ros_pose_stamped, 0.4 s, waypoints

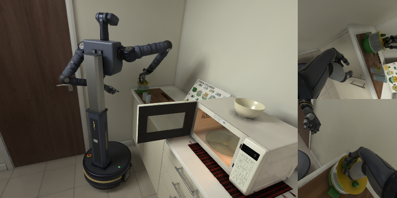R 411 -197 152, -4 9 -99, 36 93 7, 8, tips 15 35 123, 24 57 125, 7 58 125, -10 43 56, -22 42 51. L 240 8 62, -1 -98 -18, -84 -9 53, 10, tips 15 -30 124, 15 -64 125, 6 -44 74, -10 -40 66, -22 -39 59. Base. Camera -1109 -837 701, 86 30 -41, 36 -93 6
right_pose: {position: {x: 0.4113, y: -0.1974, z: 0.1520}, orientation: {x: -0.183, y: -0.982, z: -0.042, w: 0.030}}
right_gripper: {position: 0.0079}
right_thumb: {thumb_x: 0.0148, thumb_y: 0.0348, thumb_z: 0.1234}
right_index: {index_x: 0.0244, index_y: 0.0573, index_z: 0.1247}
right_middle: {middle_x: 0.0065, middle_y: 0.0581, middle_z: 0.1248}
right_ring: {ring_x: -0.0103, ring_y: 0.0429, ring_z: 0.0561}
right_little: {little_x: -0.0220, little_y: 0.0419, little_z: 0.0509}
left_pose: {position: {x: 0.2397, y: 0.0084, z: 0.0615}, orientation: {x: 0.673, y: -0.374, z: 0.302, w: 0.563}}
left_gripper: {position: 0.0096}
left_thumb: {thumb_x: 0.0150, thumb_y: -0.0295, thumb_z: 0.1243}
left_index: {index_x: 0.0153, index_y: -0.0642, index_z: 0.1254}
left_middle: {middle_x: 0.0058, middle_y: -0.0439, middle_z: 0.0740}
left_ring: {ring_x: -0.0099, ring_y: -0.0400, ring_z: 0.0660}
left_little: {little_x: -0.0217, little_y: -0.0392, little_z: 0.0593}
base: {forward: 0.0000, left: 0.0000, turn_left: 0.000}

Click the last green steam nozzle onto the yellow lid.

right_pose: {position: {x: 0.4106, y: -0.1967, z: 0.1511}, orientation: {x: -0.183, y: -0.982, z: -0.037, w: 0.030}}
right_gripper: {position: 0.0144}
right_thumb: {thumb_x: 0.0149, thumb_y: 0.0307, thumb_z: 0.1237}
right_index: {index_x: 0.0243, index_y: 0.0614, index_z: 0.1249}
right_middle: {middle_x: 0.0065, middle_y: 0.0618, middle_z: 0.1249}
right_ring: {ring_x: -0.0106, ring_y: 0.0424, ring_z: 0.0559}
right_little: {little_x: -0.0216, little_y: 0.0419, little_z: 0.0508}
left_pose: {position: {x: 0.2407, y: 0.0085, z: 0.0614}, orientation: {x: 0.671, y: -0.376, z: 0.300, w: 0.564}}
left_gripper: {position: 0.0087}
left_thumb: {thumb_x: 0.0148, thumb_y: -0.0288, thumb_z: 0.1250}
left_index: {index_x: 0.0151, index_y: -0.0642, index_z: 0.1246}
left_middle: {middle_x: 0.0061, middle_y: -0.0438, middle_z: 0.0746}
left_ring: {ring_x: -0.0100, ring_y: -0.0400, ring_z: 0.0653}
left_little: {little_x: -0.0213, little_y: -0.0384, little_z: 0.0593}
base: {forward: 0.0000, left: -0.0001, turn_left: 0.000}
